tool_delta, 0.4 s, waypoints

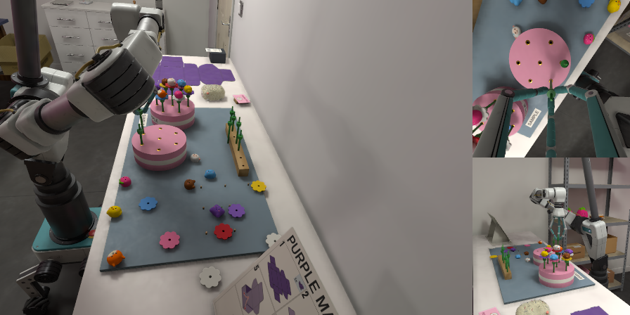R -292 470 817, 0 100 0, -98 0 -18, 14, tips 0 -13 199, 12 7 199, -12 6 199. Base. Camera 652, 7 62 78, 99 -11 0

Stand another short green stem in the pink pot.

R501500512500500500486t500514495i481489492m520489492 B500500500
